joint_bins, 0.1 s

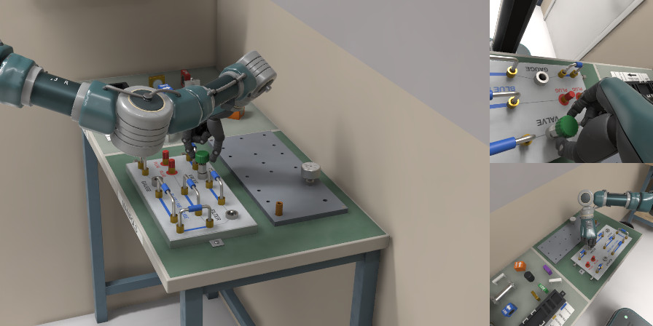R joints 70 31 -71 67 107 -100 -102, 541 -110 64, 0 0 -100, -74 67 0, 17, tips 15 24 124, 15 69 125, 7 43 74, -10 40 66, -21 39 59. Torso joints 689. Base. Camera 8 -1581 840, 35 82 -45, 92 -38 2

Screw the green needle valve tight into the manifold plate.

128 128 128 127 128 128 127 31 128 129 128 128 128 128 128 128 128 128 128 128 128 128 128 128 128 128 128
